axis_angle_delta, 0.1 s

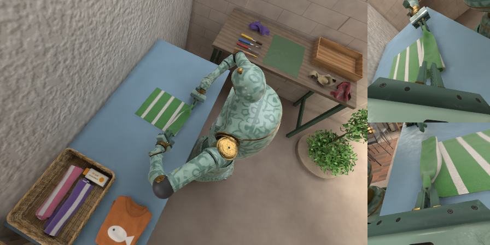R 340 -104 22, 8 86 -50, 100 -8 2, 7. L 377 168 74, 0 -90 -43, -65 33 -68, 10. Base. Camera 232 576 1148, 9 -43 -90, -90 -43 12

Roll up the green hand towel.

right position: 0.0 -0.1 -0.2; rotation: -0.85 0.50 0.15 0.3; gripper: 0.5
left position: 0.0 0.3 1.5; rotation: -0.16 -0.88 -0.44 6.7
base: 0.0 0.0 0.0
